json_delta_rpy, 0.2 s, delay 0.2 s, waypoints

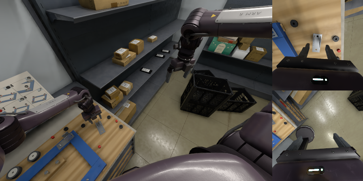R 469 -398 414, 0 0 -100, 0 -100 0, 110. L 551 130 104, 0 0 -100, 27 -96 0, 56. Base. Camera 132 -30 792, 63 -23 -74, -34 -94 0

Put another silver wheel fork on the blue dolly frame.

{"right": {"position": {"x": 0.0, "y": 0.6, "z": 0.2}, "rotation": {"roll": -0.1, "pitch": -0.1, "yaw": 0.0}}, "left": {"position": {"x": -0.1, "y": 0.8, "z": -6.8}, "rotation": {"roll": -0.2, "pitch": -0.3, "yaw": 0.0}}, "base": {"forward": -0.2, "left": 0.3, "turn_left": 0.0}}
